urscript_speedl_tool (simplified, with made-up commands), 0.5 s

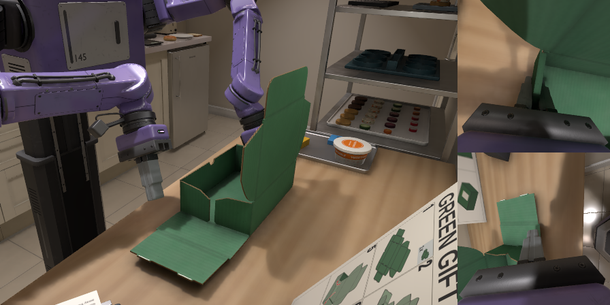R -124 362 570, 28 84 -47, -82 46 33, 0. L 130 415 768, 40 87 -28, -48 -6 -88, 13. Base. Camera 443, 2 43 90, 100 -4 0

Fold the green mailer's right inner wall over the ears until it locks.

right: speedl(in_tool([0.014, 0.048, 0.083, 0.26, 0.42, -0.14]), a=5)
right: rq_move(255)
left: speedl(in_tool([-0.001, -0.001, 0.000, -0.03, 0.00, -0.02]), a=5)
left: rq_move(244)
set_base([0.000, 0.000, 0.000])
